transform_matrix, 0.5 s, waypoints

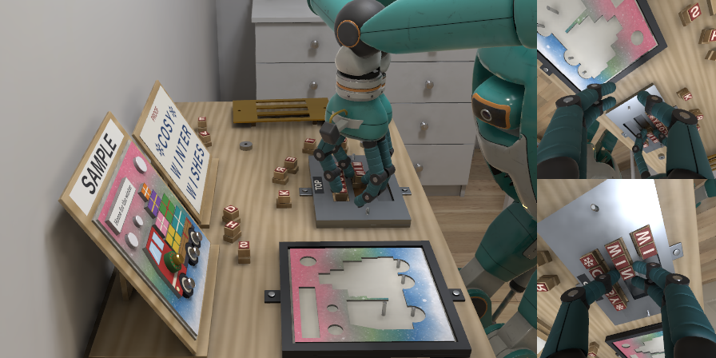R 421 59 888, 2 2 -100, -85 53 -1, 16, tips 0 -17 145, 12 16 148, -12 14 146. L 493 221 954, 1 -2 -100, 65 -76 2, 29, tips 0 24 145, 12 -22 147, -12 -22 147. Base. Camera 759 965 1408, -17 -86 -49, -98 20 -1
right matrix: -0.534 -0.845 0.019 0.421 -0.845 0.535 0.020 0.059 -0.027 -0.005 -1.000 0.888; gripper: 0.016; thumb: 0.000 -0.017 0.145; index: 0.012 0.016 0.148; middle: -0.012 0.014 0.146
left matrix: 0.763 0.647 0.006 0.493 0.647 -0.762 -0.015 0.221 -0.006 0.015 -1.000 0.954; gripper: 0.029; thumb: 0.000 0.024 0.145; index: 0.012 -0.022 0.147; middle: -0.012 -0.022 0.147
base: 0.000 0.000 0.000

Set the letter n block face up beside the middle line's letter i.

right matrix: -0.534 -0.845 0.019 0.421 -0.845 0.535 0.020 0.059 -0.027 -0.005 -1.000 0.898; gripper: 0.021; thumb: 0.000 -0.020 0.146; index: 0.012 0.019 0.147; middle: -0.012 0.018 0.146
left thumb: 0.000 0.024 0.146; middle: -0.012 -0.022 0.146
